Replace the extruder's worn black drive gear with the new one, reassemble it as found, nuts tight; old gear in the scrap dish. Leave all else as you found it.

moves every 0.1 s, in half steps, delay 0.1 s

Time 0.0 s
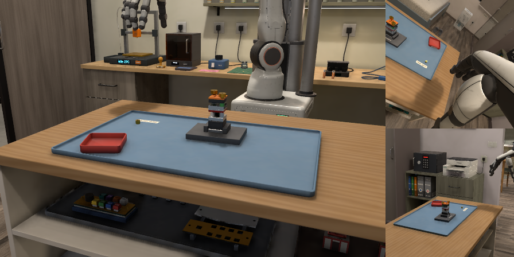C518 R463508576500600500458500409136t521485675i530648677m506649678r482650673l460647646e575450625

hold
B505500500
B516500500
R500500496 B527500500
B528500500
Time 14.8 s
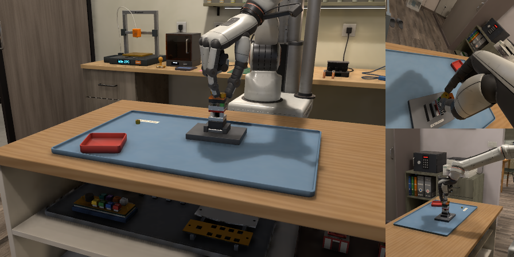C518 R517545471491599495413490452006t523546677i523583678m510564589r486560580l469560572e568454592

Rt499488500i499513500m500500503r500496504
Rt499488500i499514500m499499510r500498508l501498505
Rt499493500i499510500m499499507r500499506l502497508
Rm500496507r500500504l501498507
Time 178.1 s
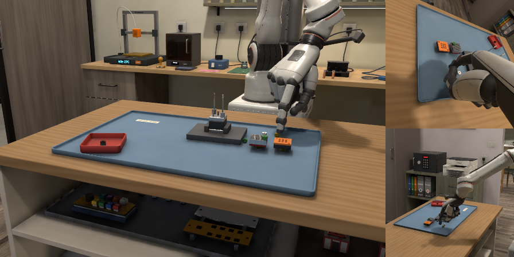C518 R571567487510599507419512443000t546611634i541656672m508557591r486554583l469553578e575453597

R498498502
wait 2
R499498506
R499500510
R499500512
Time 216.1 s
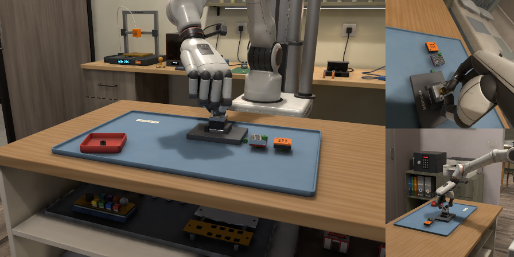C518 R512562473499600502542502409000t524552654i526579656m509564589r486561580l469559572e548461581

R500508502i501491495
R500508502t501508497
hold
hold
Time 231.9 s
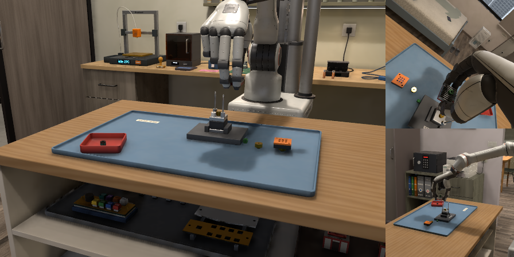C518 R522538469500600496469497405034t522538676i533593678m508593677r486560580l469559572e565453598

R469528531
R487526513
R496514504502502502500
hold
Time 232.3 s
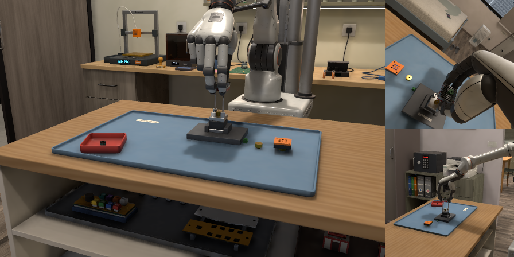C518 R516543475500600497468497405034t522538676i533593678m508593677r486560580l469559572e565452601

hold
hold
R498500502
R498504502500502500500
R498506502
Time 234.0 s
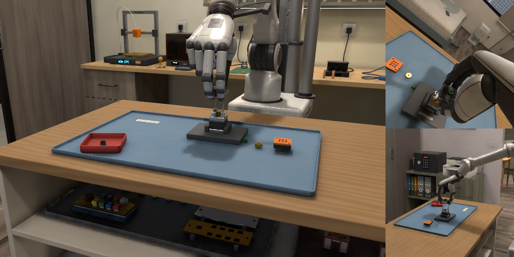C518 R516546475499600498467497406035t521537677i533593678m508593677r486561579l469559572e564452600

R500504502
hold
R500500502
R500502502
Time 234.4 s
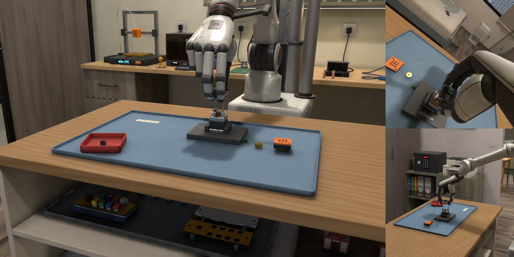C518 R516547475499600498467497406035t521537677i533593678m508593677r486561579l469559572e564452599

hold
R500502502
R500504502
R500498502
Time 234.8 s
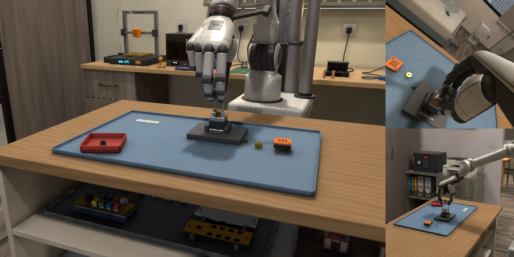C518 R516548475499600497467497406034t521537677i533593678m508593677r486561579l469559572e564452599

hold
hold
hold
hold
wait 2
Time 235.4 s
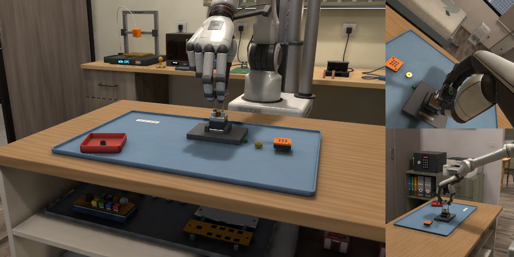C518 R516548475499600498467497406035t521537677i533593678m508593677r486561579l469559572e564452599

hold
R498496502
R498498502
hold
R500500502
R500500502
R500502502
R500504502
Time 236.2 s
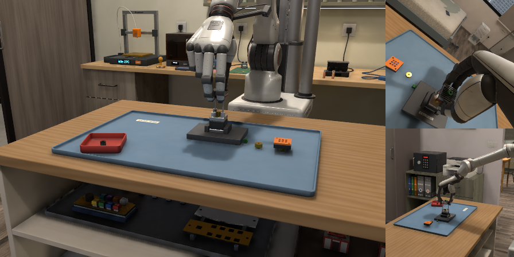C518 R516548475499600498467497406035t521537677i533593678m508593677r486561579l469559572e564452599

R500504502
hold
R500500502
R500502502
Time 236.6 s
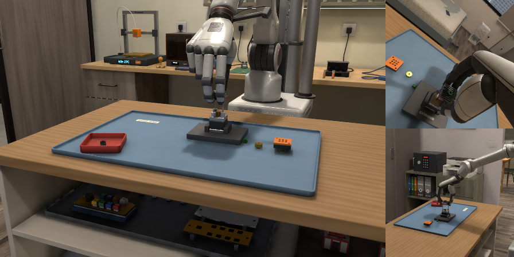C518 R516549475499600498467497406035t521537677i533593678m508593677r486561579l469559572e564453599

hold
R500500502t502516496m500493498
R500500502
R500502502
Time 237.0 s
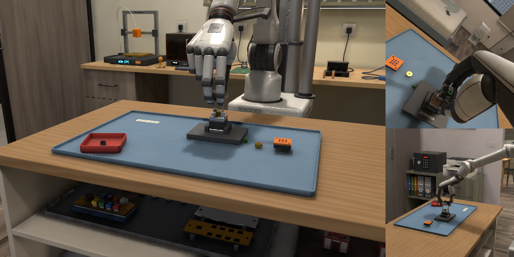C518 R516549475499600498467497406035t521537677i533593678m508593677r486561579l469559572e564453599

hold
hold
hold
R500510502
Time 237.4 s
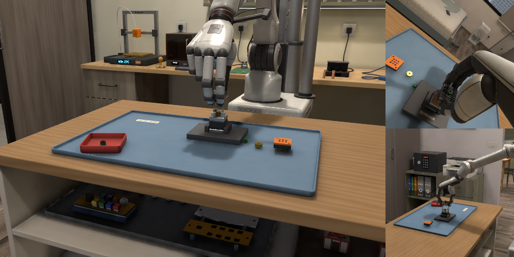C518 R516550475499600498467497406035t521537677i533593678m509593678r486561579l469559572e564453599

R500522502
R500528502
R498524502
R498518502
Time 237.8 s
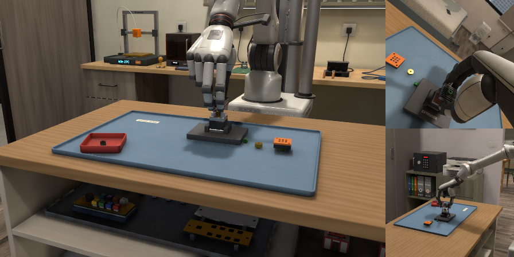C518 R516554475499600498467498406035t521537677i533593678m509593678r486561579l469559572e563453597

R500512502
R500506502
hold
hold
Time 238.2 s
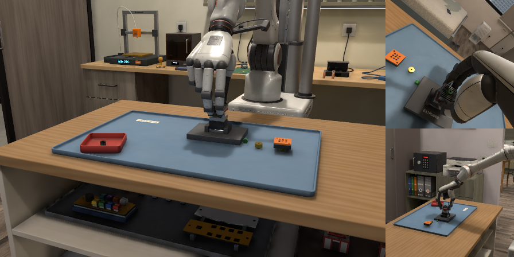C518 R516557475499600497467497406034t521537676i533593678m509593678r486561579l469559572e563453596

R500498502
hold
hold
hold
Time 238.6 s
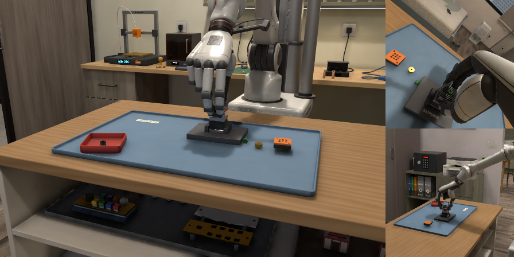C518 R516557475499600498467497406034t521538676i533593678m509593678r486561579l469559572e563453596

Rt501509498i500495499m500495499
R500500502t500502500i500499500m500499500
Rt500499500i500501500m500501500
Rt500499500i500502500m500502500
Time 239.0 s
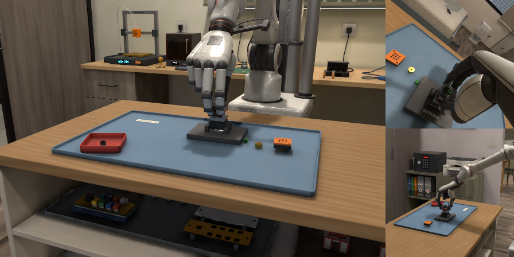C518 R516557475499600498467497406036t521537677i534593678m509594678r486561579l469559572e563453596

Rt500498500i500502500m500502500
R500500502t500498500i500503500m500503500
Rt500493500i500507500m500507500r500499502l501498503
Rt500495500i500507500m500507500r500499505l500499505
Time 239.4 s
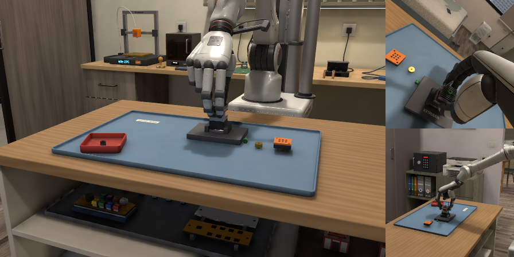C518 R516557475499600498467497406041t521534677i534596678m509596678r486561579l469559572e563453596

Rr500496507l501496506
Rr500498508l501498507
Rr500500506l501499506
Rr500500506
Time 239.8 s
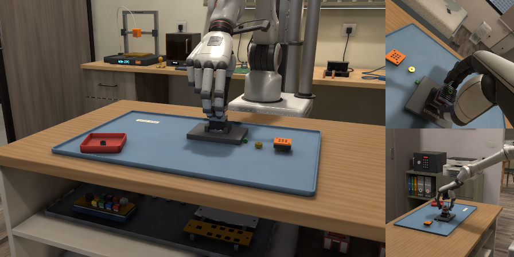C518 R516557475499600498467497406052t521530677i534603678m509603678r486557587l470555579e563453596

Rr500500503l500500503
Rr500500502
R500496502r500500501
hold
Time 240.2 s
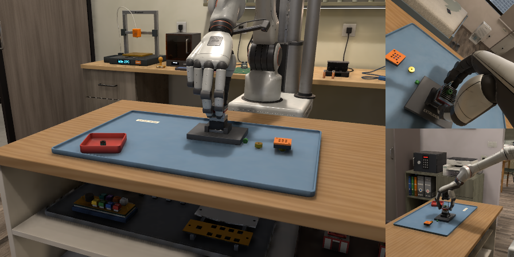C518 R516557475499600498467497406053t521529677i534603678m509603678r486558593l469555584e563453596

hold
hold
R500484502
R500466502
R500442502
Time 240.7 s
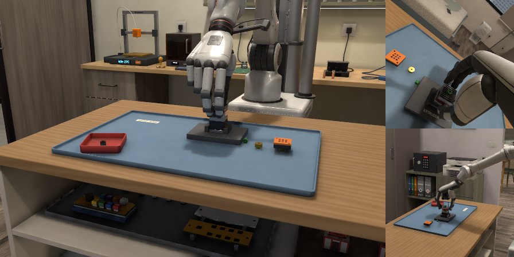C518 R516557475499600498467498406053t521529677i534603678m509603678r486557593l469555585e563453597

R500430502
R498434502
R498452502
R500476502
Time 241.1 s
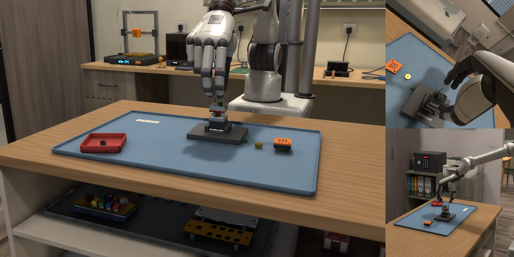C518 R516543475499600497467497406053t521529677i534603678m509603678r486557593l469555585e565452601

hold
R500500502
hold
Rt501500500i500501500
Rt522508500i501515501m500507502r500499502
Rt558538489i503547494m500537505r499497521l501497507
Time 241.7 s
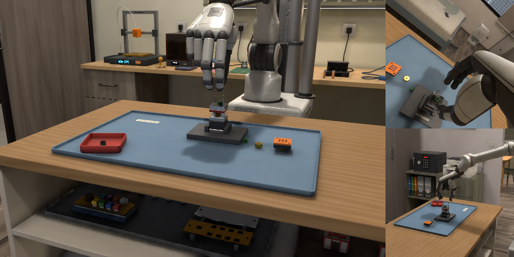C518 R515540475499600498467497406053t521529677i534603678m509603678r486557593l469555585e565452601

Rt571567467i503573480m499572496r495533566l496510540
Rt548585445i503576463m498589474r489606567l481560562
Rt504580439i501544473m497569466r490647515l467607533
Rt481552460i500517486m498531480l478603492
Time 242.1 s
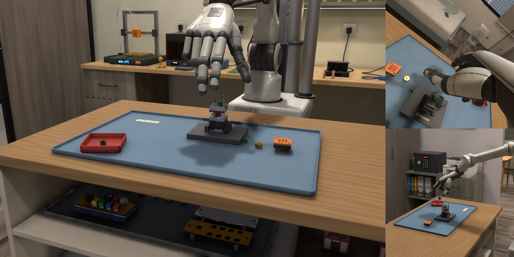C518 R516540475499600498467497406063t600595645i537680659m508678674r481595664l463569631e565452601

Rt486521484i500509491m499513488r500532483l494550481
Rt493503501i501501499m500493506r501499500l502515488
Rt494488515i502485514m500427529r502466520l502493506
Rt483479523i503472523m501360499r506394513l511440521
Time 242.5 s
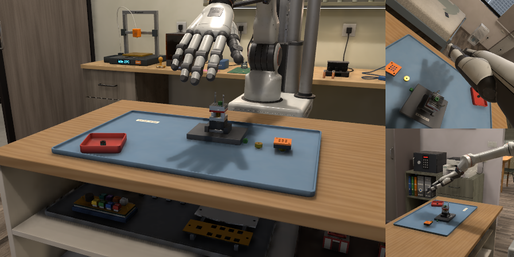C518 R515540475499600498467497406041t585644607i538701641m506711652r476695649l442667628e565452601

Rt471472522i503469522m501367438r510364458l523391491
Rt472478515i502479512m501428418r508404420l522403444
Rt481491502i500486507r504468432l523457432
Rt492497499i499490505l506496462
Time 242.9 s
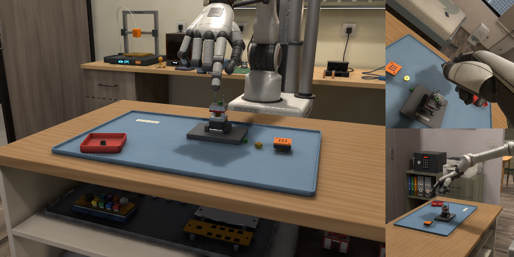C518 R515540475499600498467498406000t554616634i542666668m507557611r486554615l464558617e565452601

Rt498497499m500501491r500500494l501500492
R502498502500502498500r500502494l500500496
R517498504502510498500i500499500l500500497
R531498509504518498500r500500497
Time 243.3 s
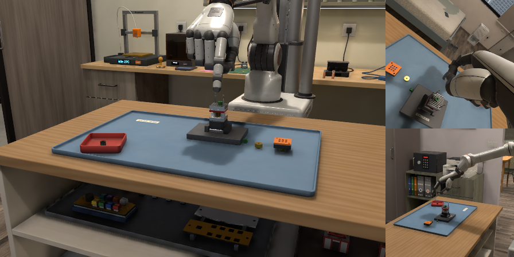C518 R516540475500600498466498406000t547612634i541656673m508557592r486553587l469553580e565452601

R545498511506526497500r500500499
R554496512508530495500
R556498512508532495500
R554498512510534495500
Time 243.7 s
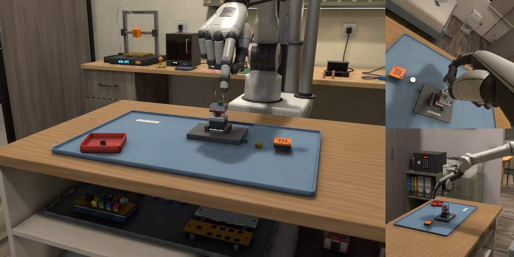C518 R523540477502600500452501412000t547611634i541656672m508557591r486553584l469553577e568451604

R554498512510534495500
R556498512510532495500
R558506512508526495500
R554516512506520497500
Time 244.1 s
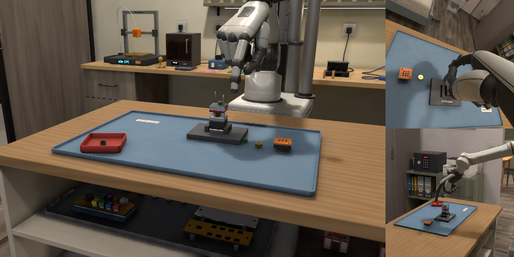C518 R537540480507600505429509430000t547611634i541656672m508557591r486554584l469553577e570451604

R545546511506512497500
R533574509
R517590506
R504584504
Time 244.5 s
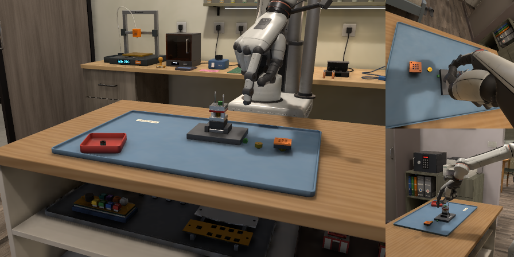C518 R547550482509599508423512438000t547611634i541656672m508557591r486554584l469553577e571452601

R500564502
R498542502
R498520504
hold
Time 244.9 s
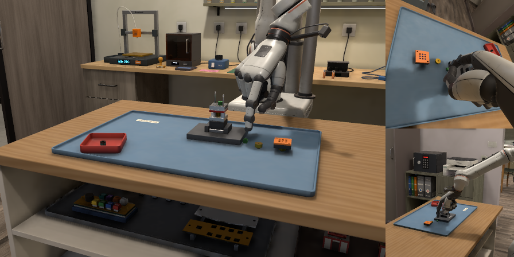C518 R548565482510599508423513437000t547611634i541656672m508557591r486554584l469553577e571453595

hold
hold
hold
R498502498
R496504496
